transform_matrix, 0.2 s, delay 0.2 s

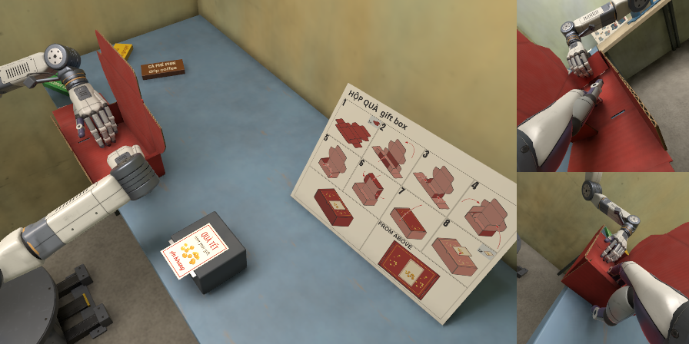R 589 -182 836, 14 27 -95, -17 96 24, 42, tips 15 19 124, 21 78 126, 4 74 126, -13 75 122, -28 77 110. L 549 50 801, 1 -26 -97, -18 95 -26, 0, tips 56 -104 74, 21 -106 124, 4 -106 126, -12 -107 122, -28 -98 105. Camera 572 -894 1604, 30 58 -76, 89 -46 -1
right matrix: -0.975 -0.169 0.141 0.589 -0.128 0.955 0.266 -0.182 -0.179 0.242 -0.954 0.836; gripper: 0.042; thumb: 0.015 0.019 0.124; index: 0.021 0.078 0.126; middle: 0.004 0.074 0.126; ring: -0.013 0.075 0.122; little: -0.028 0.077 0.110
left matrix: -0.984 -0.176 0.012 0.549 -0.173 0.950 -0.261 0.050 0.034 -0.259 -0.965 0.801; gripper: 0.000; thumb: 0.056 -0.104 0.074; index: 0.021 -0.106 0.124; middle: 0.004 -0.106 0.126; ring: -0.012 -0.107 0.122; little: -0.028 -0.098 0.105

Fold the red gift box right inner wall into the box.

right matrix: -0.992 -0.127 -0.016 0.587 -0.128 0.984 0.127 -0.182 0.000 0.128 -0.992 0.831; gripper: 0.039; thumb: 0.016 0.018 0.124; index: 0.021 0.075 0.125; middle: 0.004 0.073 0.125; ring: -0.013 0.074 0.122
left matrix: -0.982 -0.188 -0.025 0.548 -0.178 0.958 -0.227 0.051 0.067 -0.218 -0.974 0.785; thumb: 0.055 -0.104 0.075; middle: 0.004 -0.098 0.127; ring: -0.013 -0.108 0.122
